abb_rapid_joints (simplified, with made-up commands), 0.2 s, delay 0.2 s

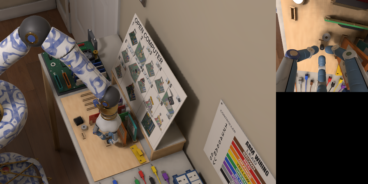R joints 11 40 -23 102 22 43 -26, 476 -227 56, 0 0 -100, 94 -34 0, 18, tips 0 -17 146, 15 8 146, -15 8 147. Torso joints 522. Base. Camera 121 -1083 1516, 29 55 -78, 91 -40 6
MoveAbsJ [11.0,39.8,-23.4,101.5,21.9,43.2,-26.0], v10, fine, tool0;
g_MoveTo 17.9;
Set_thumb [0.0,-17.1,146.4];
Set_index [14.6,8.3,146.5];
Set_middle [-14.7,8.4,146.6];
Set_torso [522.3];
Set_base [0.0,0.0,0.0];

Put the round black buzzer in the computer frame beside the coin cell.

MoveAbsJ [11.9,42.1,-22.3,101.4,23.0,41.0,-26.3], v60, fine, tool0;
g_MoveTo 18.2;
Set_thumb [0.0,-17.4,146.7];
Set_index [14.9,8.4,146.6];
Set_middle [-15.0,8.6,146.8];
Set_base [0.1,-0.1,0.0];
